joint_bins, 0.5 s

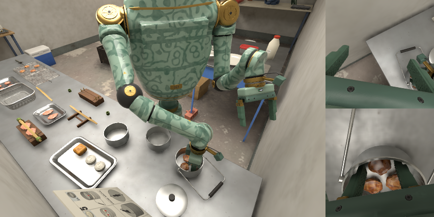R joints 59 1 -96 59 -140 81 -16, 430 9 21, -1 0 -100, 84 -54 -1, 51. L joints 16 1 -7 130 52 -140 60, 450 214 269, 57 1 -82, 0 -100 -1, 110. Torso joints 445. Base. Camera 786 -204 699, -74 16 -66, 23 97 -2

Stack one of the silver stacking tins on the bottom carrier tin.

131 130 128 134 128 131 129 101 128 128 128 128 128 128 128 255 128 128 128 128
